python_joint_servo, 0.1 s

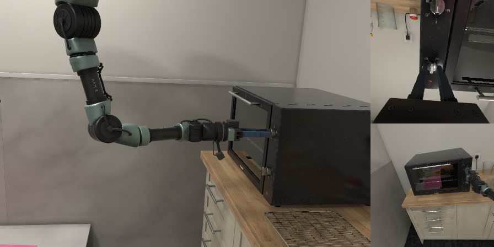R joints 40 12 -63 84 -79 -22 91, 659 79 1175, 100 0 0, 0 100 0, 24. Torso joints 878. Camera 205 -1063 1465, 15 96 -22, 99 -14 5
arm.servo_j([0.693, 0.215, -1.093, 1.465, -1.386, -0.388, 1.582])
arm.gripper.move(0.024)
torso.move(0.878)

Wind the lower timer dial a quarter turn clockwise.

arm.servo_j([0.756, 0.129, -1.096, 1.523, -1.412, -0.338, 1.493])
